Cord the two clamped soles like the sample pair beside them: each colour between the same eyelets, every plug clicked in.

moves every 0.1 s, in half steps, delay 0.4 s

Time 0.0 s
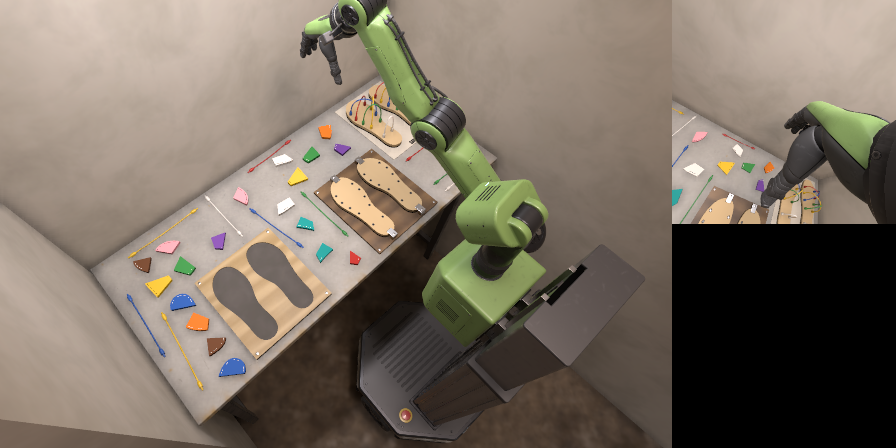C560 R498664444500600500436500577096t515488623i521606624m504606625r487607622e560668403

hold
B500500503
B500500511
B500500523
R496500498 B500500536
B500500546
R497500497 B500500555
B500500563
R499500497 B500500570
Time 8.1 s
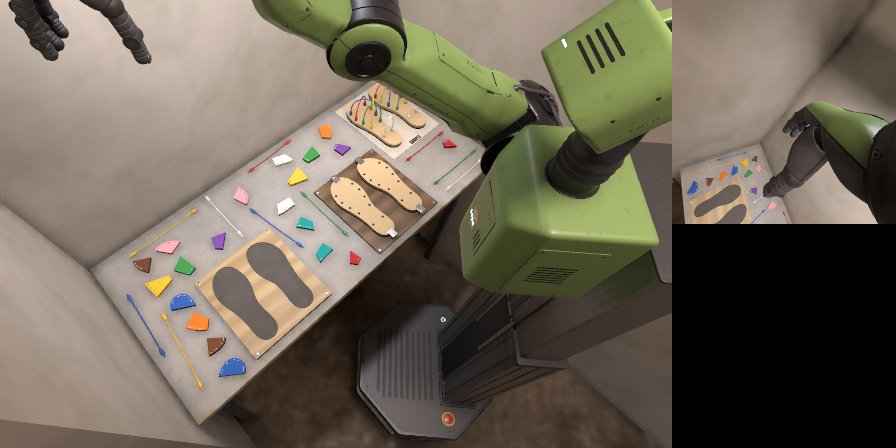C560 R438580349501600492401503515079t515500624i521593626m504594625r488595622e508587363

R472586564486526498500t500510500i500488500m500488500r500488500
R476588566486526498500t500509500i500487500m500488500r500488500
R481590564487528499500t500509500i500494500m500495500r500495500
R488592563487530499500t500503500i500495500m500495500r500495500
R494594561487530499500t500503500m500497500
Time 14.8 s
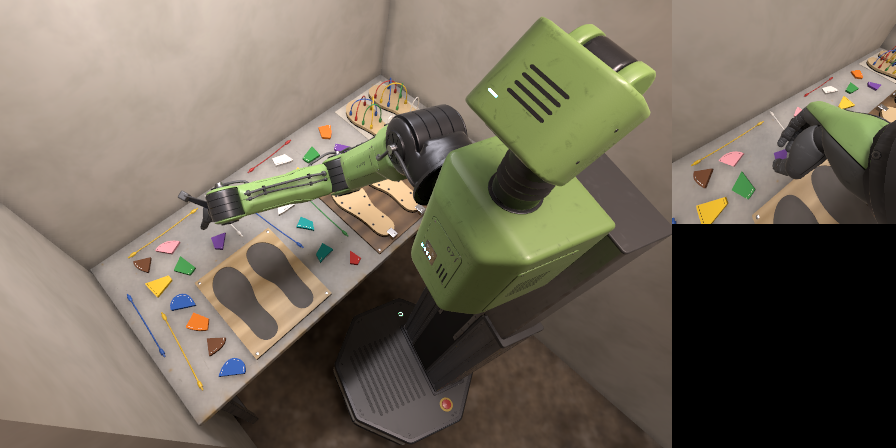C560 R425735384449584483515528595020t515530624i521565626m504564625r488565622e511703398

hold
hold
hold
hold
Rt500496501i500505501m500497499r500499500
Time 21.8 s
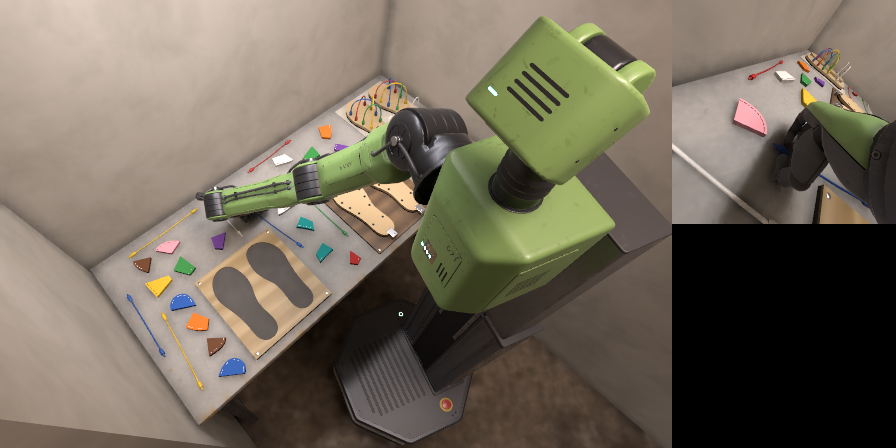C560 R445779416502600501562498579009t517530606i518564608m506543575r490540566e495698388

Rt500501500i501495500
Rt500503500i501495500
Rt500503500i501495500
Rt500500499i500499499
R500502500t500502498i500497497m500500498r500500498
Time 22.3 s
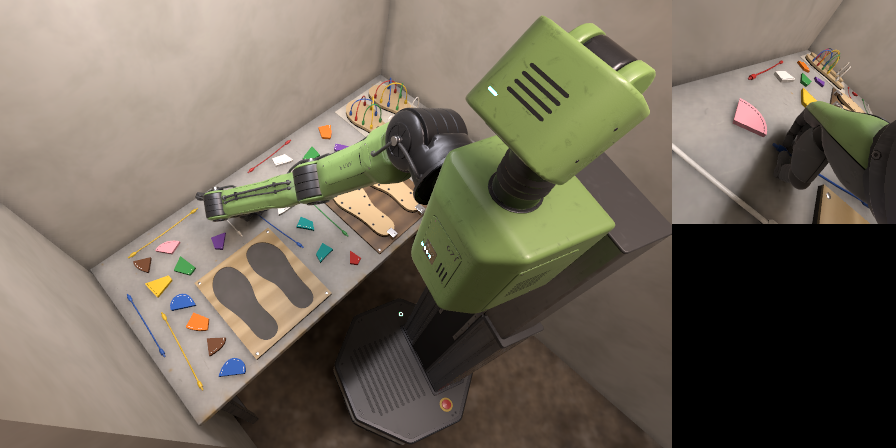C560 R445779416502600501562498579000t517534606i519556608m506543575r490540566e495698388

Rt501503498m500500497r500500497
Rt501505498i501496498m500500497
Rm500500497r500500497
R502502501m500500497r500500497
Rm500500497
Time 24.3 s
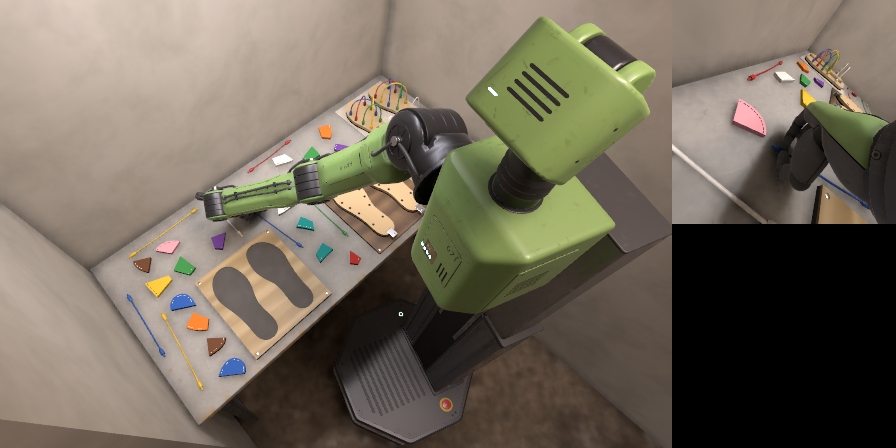C560 R445777416503600502562497579000t518535606i519555608m506545564r490542558e495698388

R505440494484508468500
R504454495479500473500
R505468498475492477500
R505476498472488480500
R504478500469486481500
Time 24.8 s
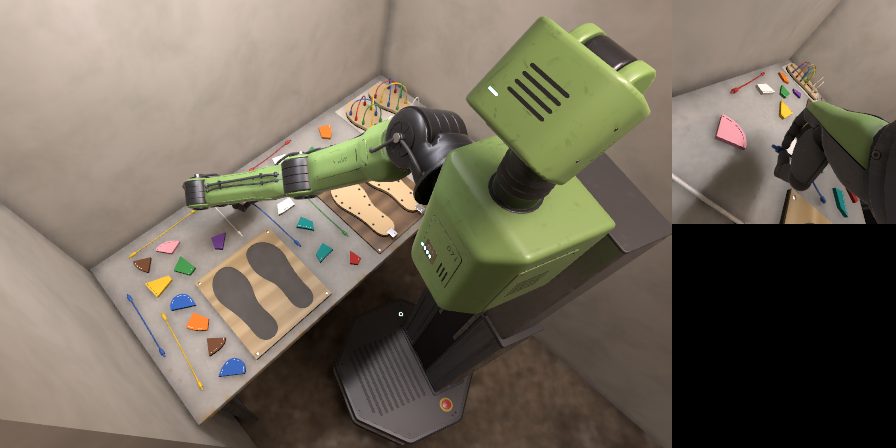C560 R446761415525597495566486574000t518535606i519555608m506545564r490542558e484689387

R505478498469486481500
R506476496470486484500
R507476494470488484500i500498500
R509476495469488486500t499501501i499499501m500499510r500498508
R506484496480492491500t499502502
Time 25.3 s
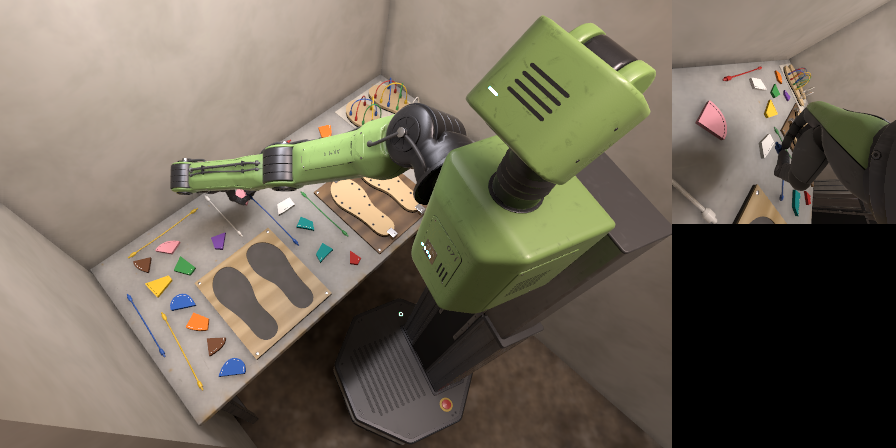C560 R448752414545586476557493582000t518538605i520552607m506545564r490542558e477681387

Rt500503502i500500501r500499507
Rt500504501
R500500500500500500500t500501499i500498499
Rt500502498i500496498m500500498r500500498
Ri501496498m500500497r500500497
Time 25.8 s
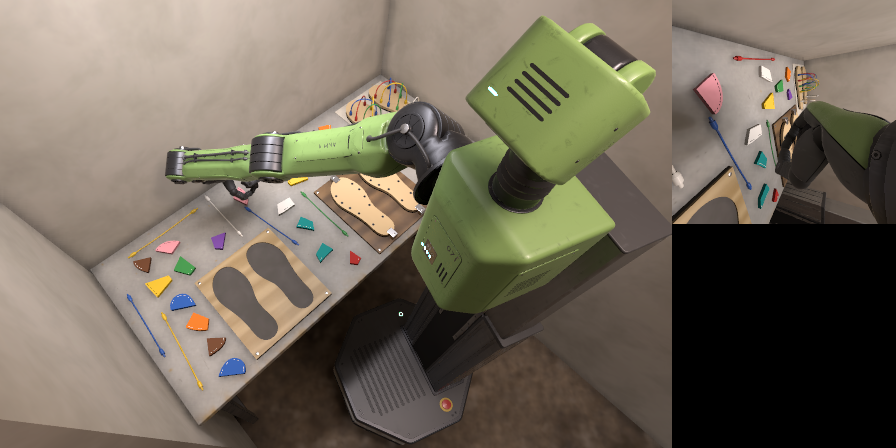C560 R451747412558572462549507587000t517539606i519552608m507543573r490540565e473676387

Rm500500497r500500497
Rm500500497r500500497
Rr500501498
Rt501501501i500500502m500500498
Rt501493508i497512512m499500500
Rt496473518i495534518m500500502r500500501
Rt498458516i496549512m500500504r500499503
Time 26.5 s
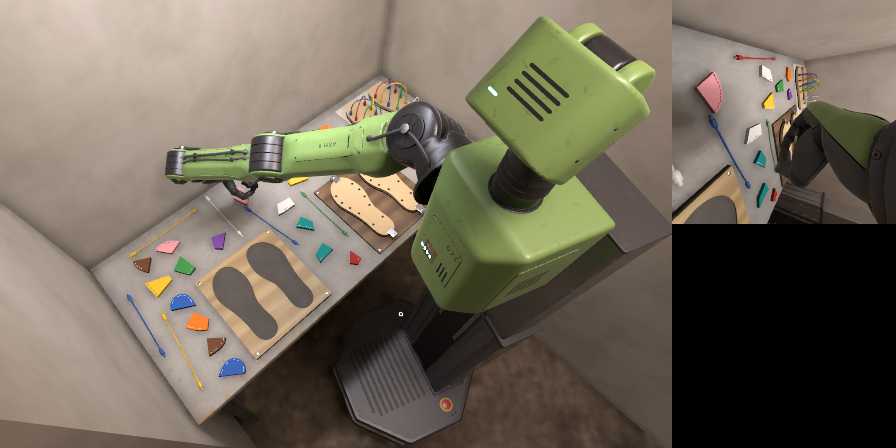C560 R450747412558572462549507587000t517540606i520551608m507544569r490541561e473675387

Rt497457508i498538504m500500505r500499504
Rt501473500r500499504
Rt500487498i500508498r500500502
Rt500495499
hold
hold
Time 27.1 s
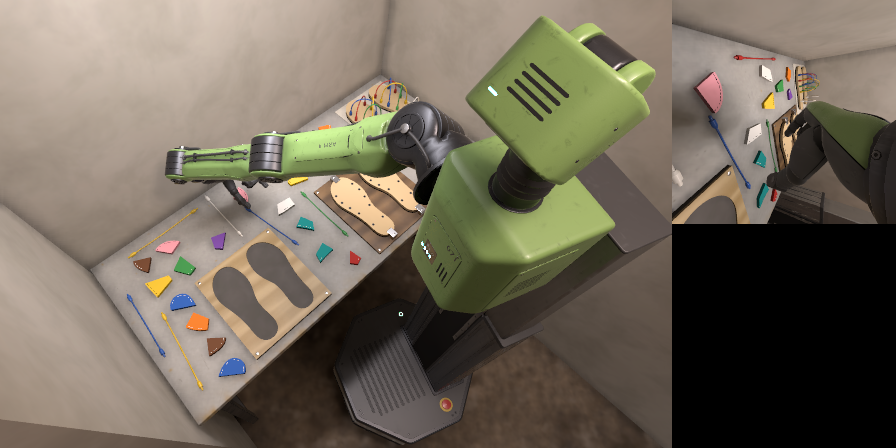C560 R450747412558572462549507587061t515496625i515601625m506543573r490540565e473675387

hold
hold
hold
hold
hold
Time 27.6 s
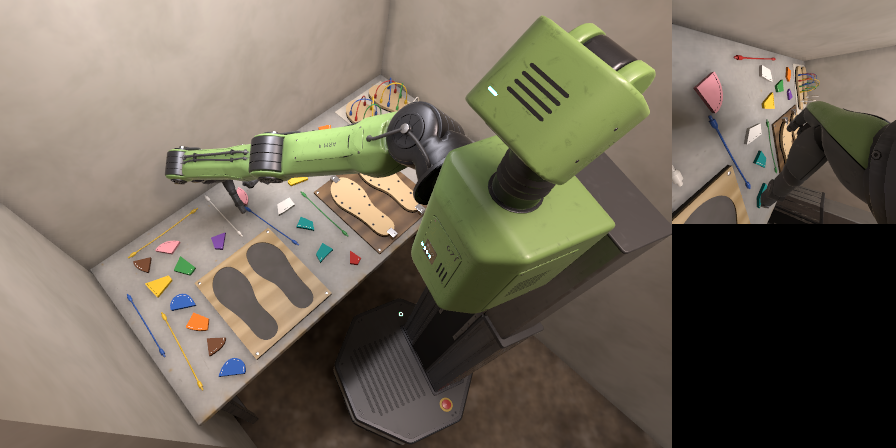C560 R450747412558572462549507587071t515488623i515604624m506543574r490540566e473675387

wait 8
R495506497503500503500t500509502i500496501
R486512496507500510500t500517502i500488501
R480520495509498513500t500516501i500488501
R478522494510498516500t500511500
R477526494511498518500t500510499i500492499
R477528494511498518500t500512500i500491500
R477528494512498521500t500513500i500490500
R478528496512498521500t500511500i500489500
R482524496511498518500t500509500i500489500
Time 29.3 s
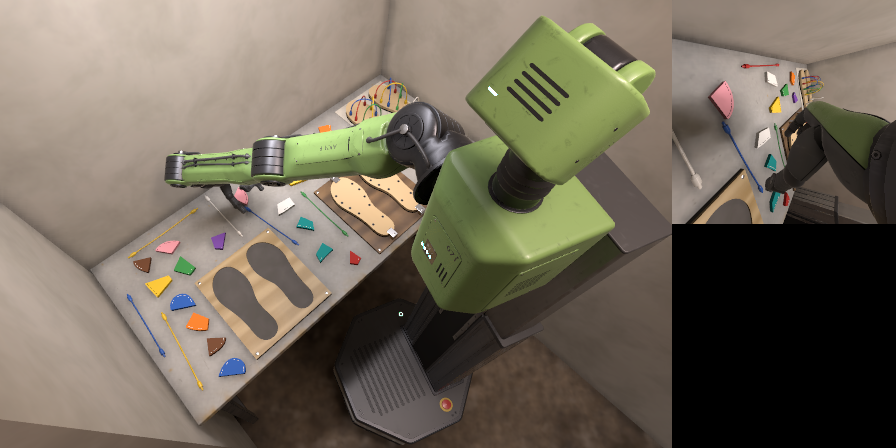C560 R446751411550581468547506588047t515505625i515590626m506543574r490540566e475679386

R486520496509500515500t500508500i500488500
R491514496508500512500t500508500i500489500
R491510496507500510500t500503500i500493500
R495508497504500506500t500503500i500496500
R496506500502500505500t500502499i500495499m500500499
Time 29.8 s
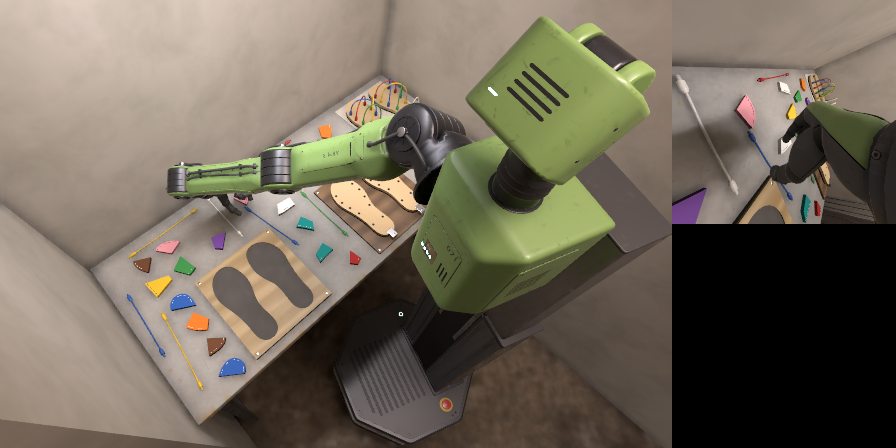C560 R440759410536591478544504589022t515522624i515574626m506543574r490540566e479685385

Rt500507499i501492498m500500497r500500497
Rt500502500i500500499m500501500r500500501
Rm500500501r500500501
Ri499504501
B501500500
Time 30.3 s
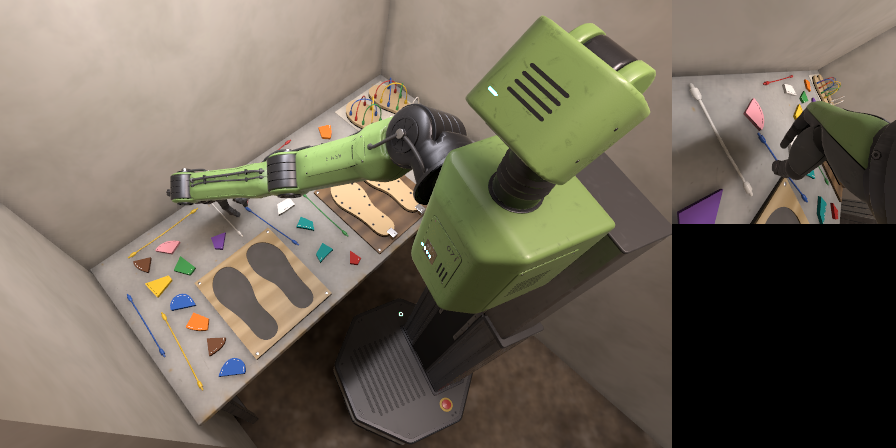C560 R438761410529594482544504590010t515528624i515563625m506543574r490540566e481687385

B510500500
B525500500
B537500500
B540500500
B531500500
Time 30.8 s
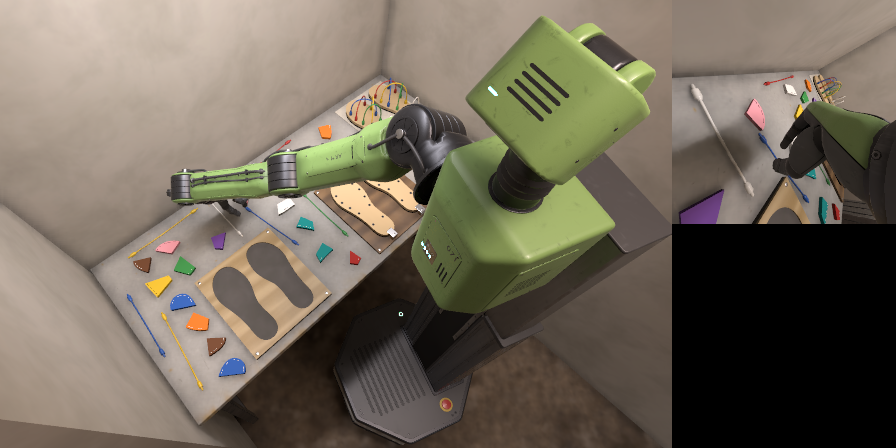C560 R438761410529594482544504590009t515530624i515564625m506544574r490540566e480687384

R504498500 B515500500
hold
hold
hold
hold
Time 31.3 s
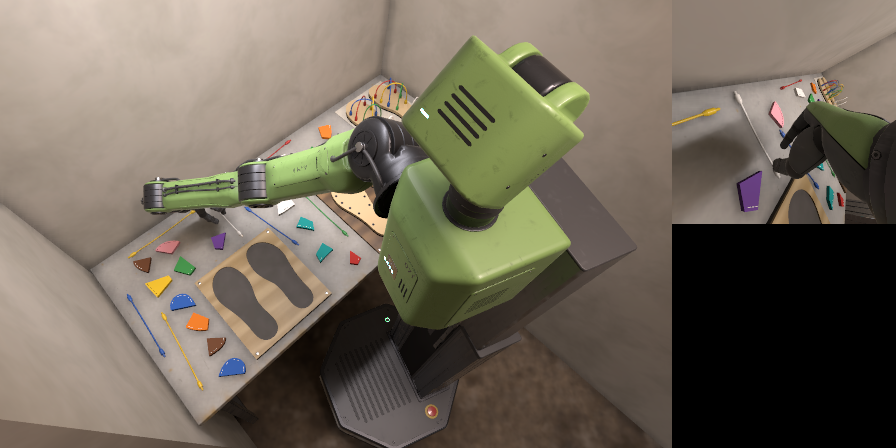C560 R420762403530594482544503590009t515530624i515564625m506544574r490540566e465687378

hold
hold
hold
hold
hold
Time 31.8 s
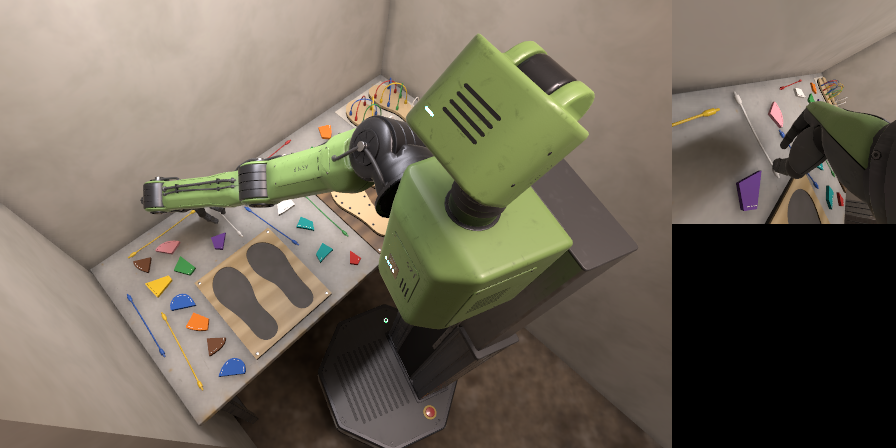C560 R422762403529594482544504590009t515530624i515564625m506544574r490540566e465687379

hold
R499502502505502504500
R502502505510504511500
R507504510518508517500
R512504512521510521500
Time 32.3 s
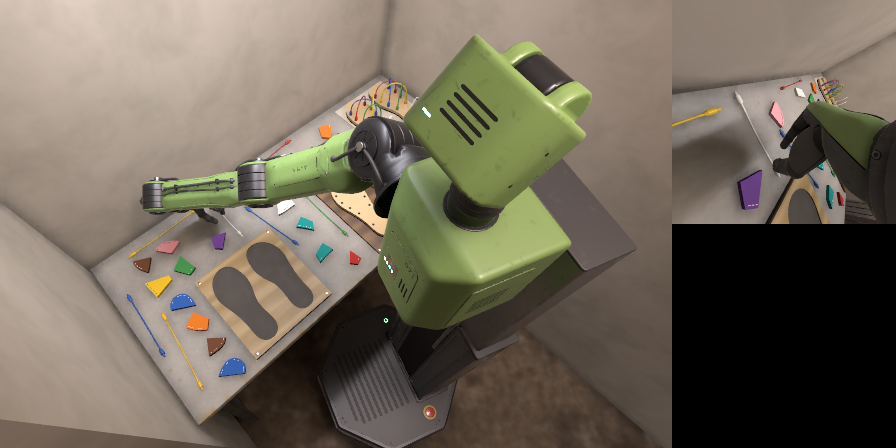C560 R422761403529594482544504590009t515530624i515564625m506544574r490540566e465687379

R521506516523510522500
R529508518522508523500
R538508518522508523500
R544510518520510523500
R550512521520510524500
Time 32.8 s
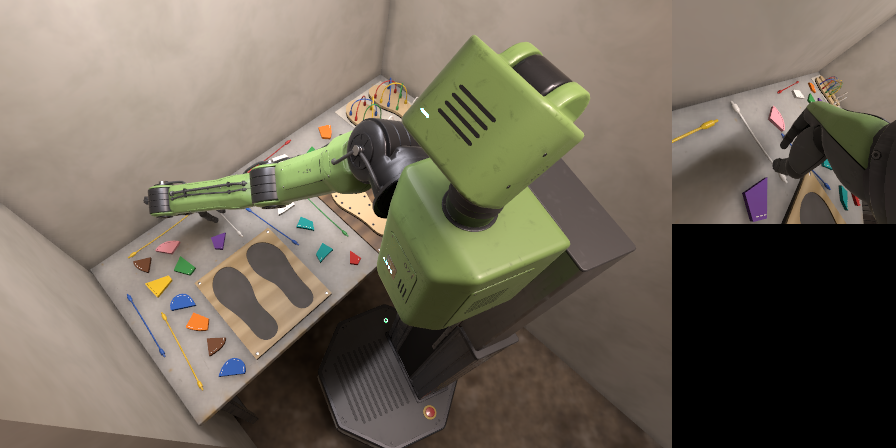C560 R423763406515599494549498587009t515530624i515564625m506544574r490540566e476695383

R551514524518508524500
R538514522513506519500
R525512518508506512500
R510508511504504506500
R504504506
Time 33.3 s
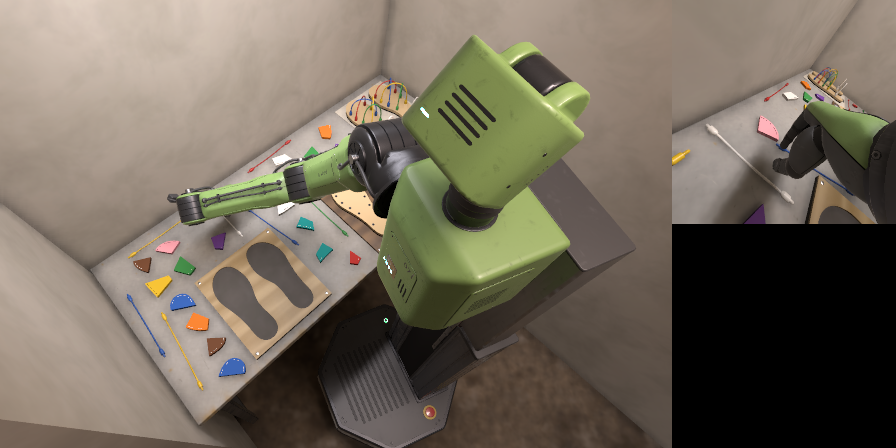C560 R434765412493599513557493582009t515530624i515564625m506544574r490540566e495702393

hold
R502500501500500500500
hold
R500500500
R500502500t500501500i500499500
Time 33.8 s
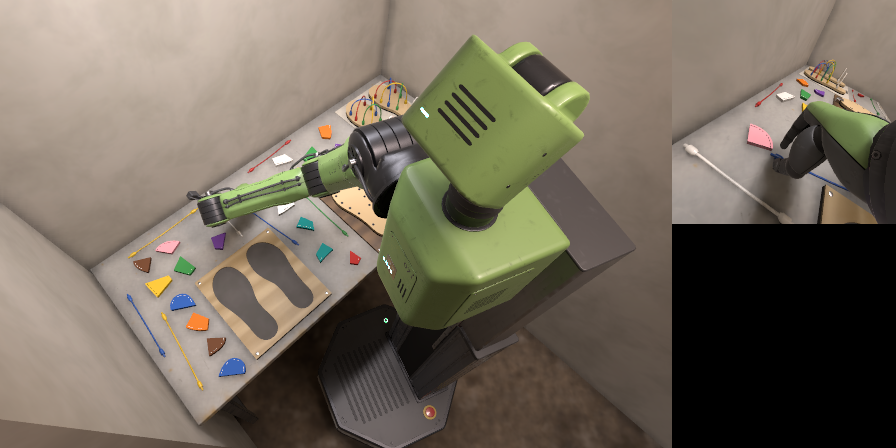C560 R438767416486597518561494579009t515530624i515564625m506544574r490540566e499702396

R505508504
R512518508
R511526510498498499500
R505526509
R502520505498500499500
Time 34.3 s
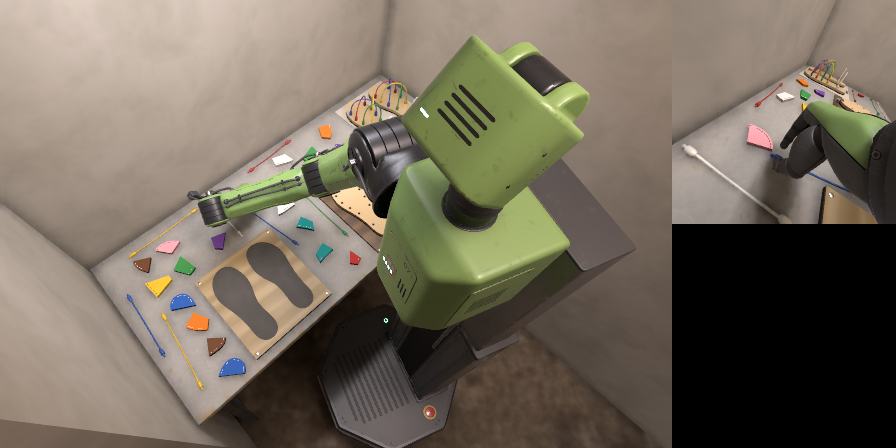C560 R438768416486597518561494579008t515530624i515564625m506543574r490540566e500702396

R499514502
R499508502
R500504500
R500502500500500500500
hold
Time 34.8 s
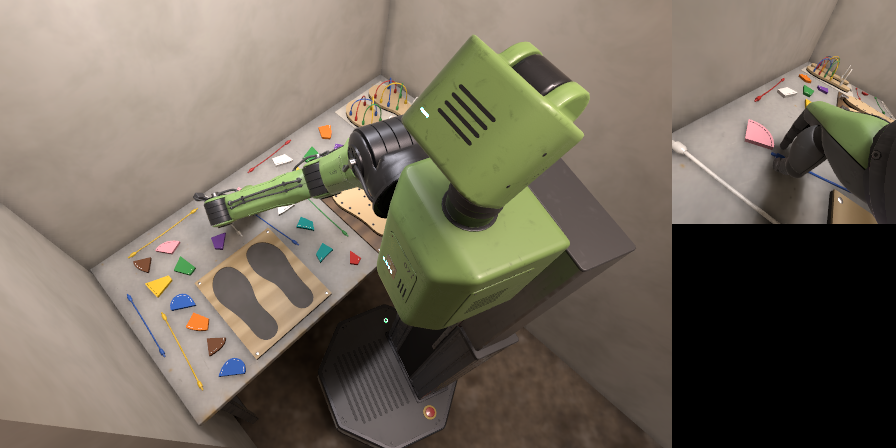C560 R440774418486598517560495580008t515531624i515563625m506543574r490540566e500703395

Rt500505500i501495500
hold
Rt500505500i501495500
Rt500505500i500495500
Rt500504500i500495500
Rt499505500i500495500
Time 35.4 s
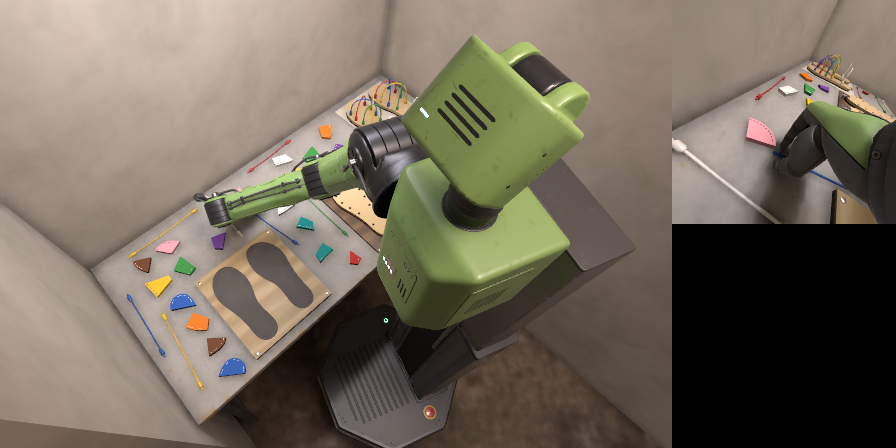C560 R440775419486598517560495580005t515533624i516561626m506543574r490540566e499703394

Rt500503499i501496499m500500499r500500499
Rt500503498i501496498m500500497r500500497
R500502500
R500504500m500500497r500500497
R501506498t500505499i500496499m500500497r500501498
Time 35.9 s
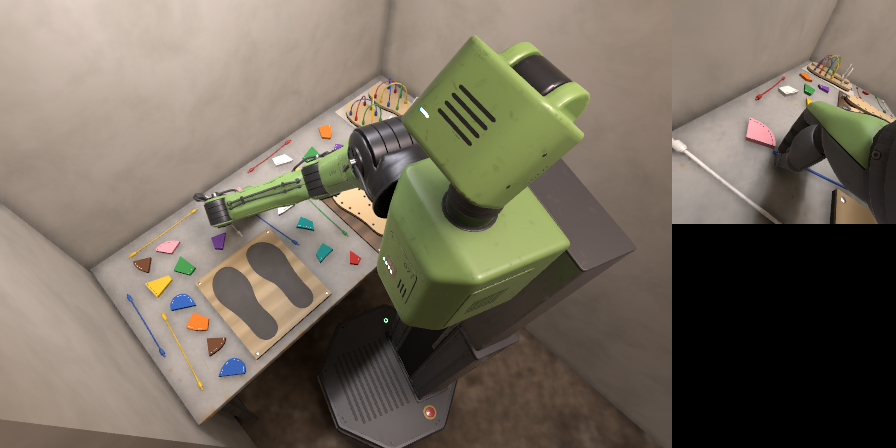C560 R440774419486598517560495580000t515537625i516556626m506543574r490540566e499703394

R501504498
R500504500500500500500
R500504500
hold
R503494499
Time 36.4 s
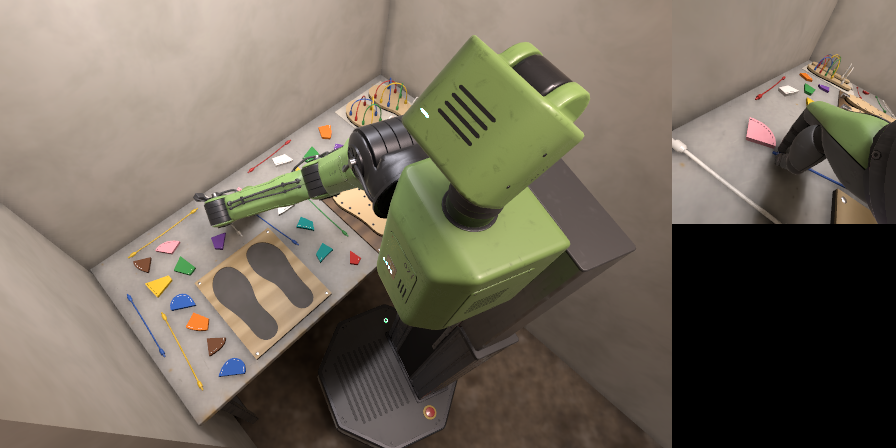C560 R440775418486598517560495580000t515538624i516556626m506544570r490541562e499703394

R503476499503500499500
R500470500504500500500
Rr500500499
R500494500
Rt500502501i500497501m500500505r500499504
hold
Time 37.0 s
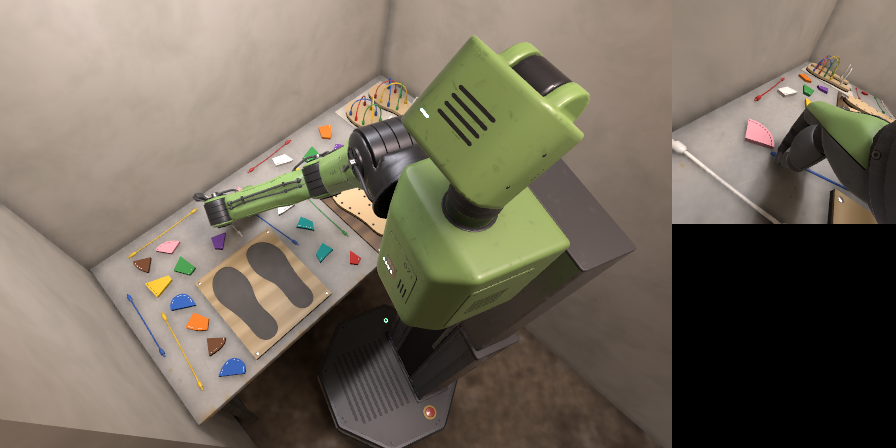C560 R440772418486597518560494579000t515540624i516553625m506544569r490541562e500702396

Ri500498500
Rt500500499i500499499
Rt500497499i500503500
Rt500492500i499508500
Rt500490500i499511500
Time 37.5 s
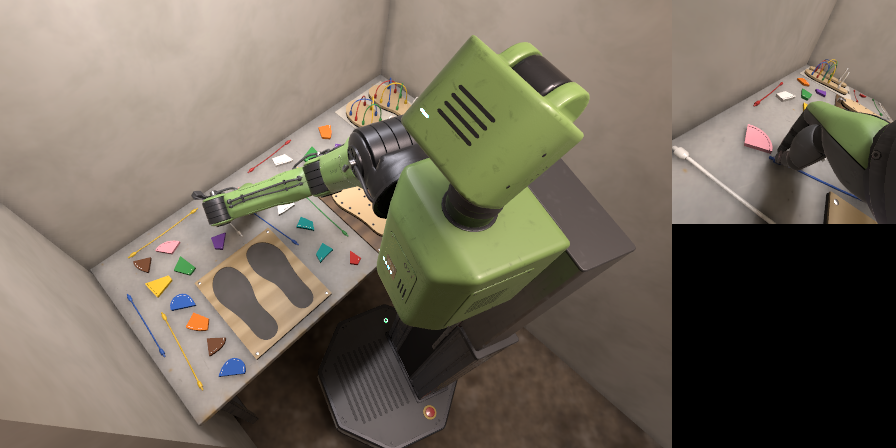C560 R440770418486597519560493579000t515540625i516553626m506543573r490540565e500702396

hold
Rt500495500
hold
hold
hold
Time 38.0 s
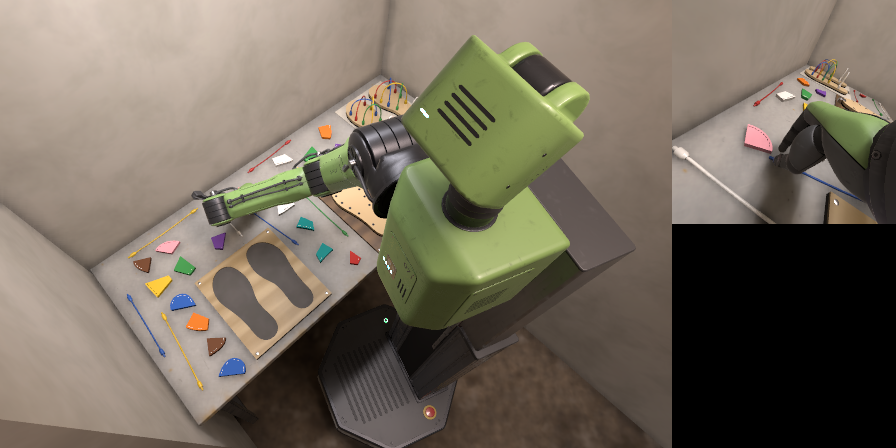C560 R440770418486597519560493579005t515533625i516561625m506544574r490540566e500702396

hold
R501504498498498499500t500501500i500499500
R501510498496494498500
R500514500
R499516502
R497512501497500501500
R497510501
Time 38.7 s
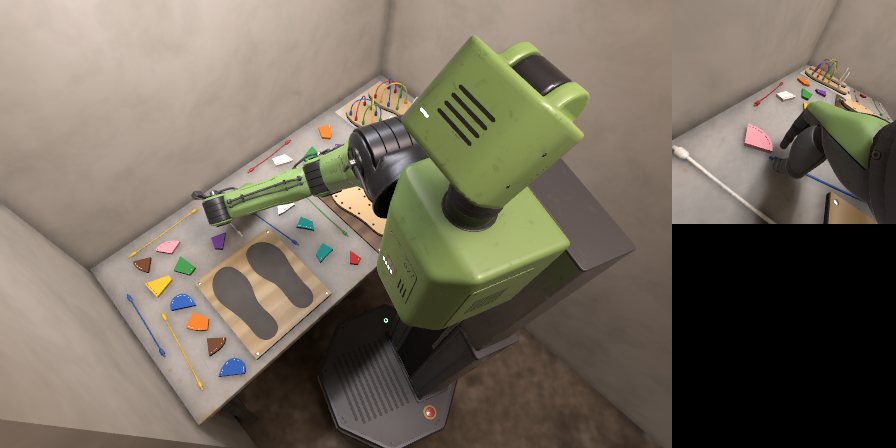C560 R440771418486597518559494580009t515530625i516564625m506544574r490540566e501702396

hold
R500502500
hold
Rt500505500i500496500
R500500500
